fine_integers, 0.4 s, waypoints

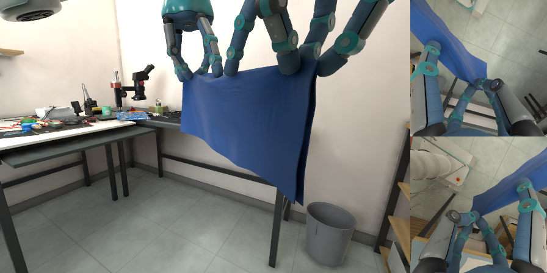R 324 105 195, 1 1 -100, 97 -26 0, 0, tips 0 -8 121, 76 0 122, 0 3 118, -22 0 123. L 398 295 196, -1 -1 -100, -96 26 1, 0, tips 0 -1 121, 76 0 122, 0 -14 121, -23 0 124. Base. Head 39 15. Camera 149 59 176, 75 61 -26, 63 -78 0
32362,10491,19544,-24909,-19109,-148,0,0,-778,12099,7565,0,12207,0,274,11822,-2177,0,12308,39761,29484,19600,18989,-24856,25,0,0,-92,12072,7590,0,12176,0,-1403,12055,-2250,0,12364,0,0,0,6793,2612

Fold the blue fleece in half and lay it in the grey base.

32552,10451,19476,-24894,-19101,-121,0,0,1106,10741,7485,0,12227,0,-1904,10012,-2165,0,12311,39959,29456,19528,18995,-24826,-6,0,0,-1846,10577,7560,0,12189,0,1205,10233,-2184,0,12343,9455,-1,8,6791,2612
